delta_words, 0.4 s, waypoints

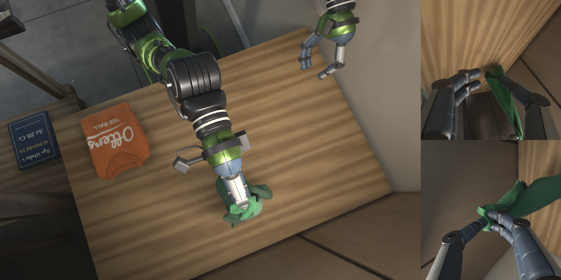R 55 512 -9, 33 66 -68, -17 75 64, 0, tips 0 -11 145, 12 2 147, -12 4 146. L 275 667 326, -19 82 -54, 59 -35 -73, 34, tips 0 26 145, 12 -25 146, -12 -25 146. Base. Camera 973, 0 98 19, 100 0 0

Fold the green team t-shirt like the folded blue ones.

R left 5 down 39 away 30 tipaway 3 ccw 1 tipleft 3t500523488i500481490m500484492 L right 3 down 8 near 5 tipaway 4 ccw 2 tipright 1t500500500i500500500m500500500 B500500500
